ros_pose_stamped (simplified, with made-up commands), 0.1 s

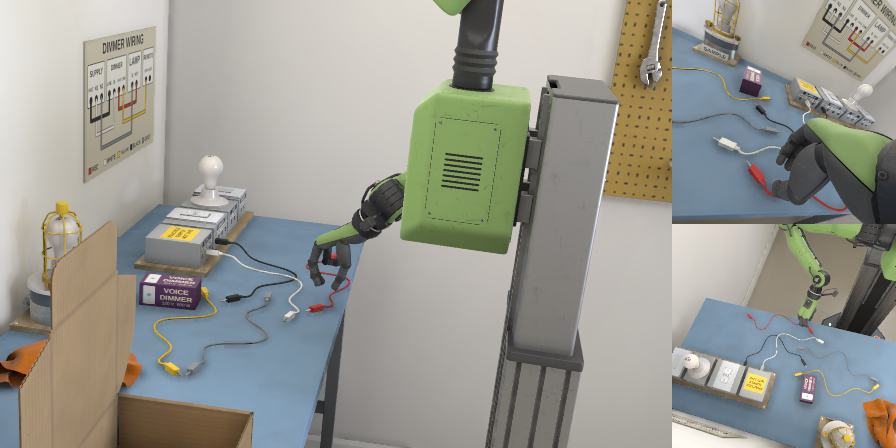R 296 -303 57, 4 7 -100, 94 -33 2, 21, tips 14 29 124, 23 65 125, 6 65 125, -10 40 66. Base. Camera 10 1340 701, 16 -94 -30, -98 -19 9
pose: {position: {x: 0.2964, y: -0.3034, z: 0.0573}, orientation: {x: -0.814, y: -0.579, z: -0.038, w: 0.016}}
gripper: {position: 0.0210}
thumb: {thumb_x: 0.0145, thumb_y: 0.0290, thumb_z: 0.1238}
index: {index_x: 0.0232, index_y: 0.0649, index_z: 0.1250}
middle: {middle_x: 0.0062, middle_y: 0.0652, middle_z: 0.1250}
ring: {ring_x: -0.0101, ring_y: 0.0398, ring_z: 0.0661}
base: {forward: 0.0000, left: 0.0000, turn_left: 0.000}

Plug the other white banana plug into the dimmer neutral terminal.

pose: {position: {x: 0.2976, y: -0.3029, z: 0.0571}, orientation: {x: -0.814, y: -0.579, z: -0.037, w: 0.016}}
gripper: {position: 0.0216}
thumb: {thumb_x: 0.0146, thumb_y: 0.0289, thumb_z: 0.1239}
middle: {middle_x: 0.0060, middle_y: 0.0652, middle_z: 0.1249}
ring: {ring_x: -0.0102, ring_y: 0.0399, ring_z: 0.0654}
base: {forward: 0.0000, left: 0.0000, turn_left: 0.077}
